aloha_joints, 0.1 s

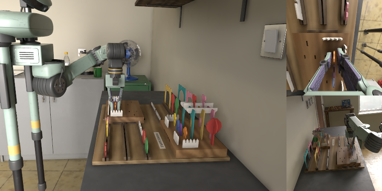R joints -62 105 65 136 62 96 12, 516 -56 72, 0 0 -100, -100 1 0, 16. Torso joints 601. Base. Camera 501 -1075 386, 13 96 -25, 99 -13 3
[-1.078, 1.826, 1.135, 2.374, 1.082, 1.672, 0.205, 0.13, 0.601, 0.000, 0.000, 0.000]

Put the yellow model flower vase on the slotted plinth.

[-1.078, 1.830, 1.126, 2.369, 1.074, 1.676, 0.206, 0.13, 0.601, 0.000, 0.000, 0.000]
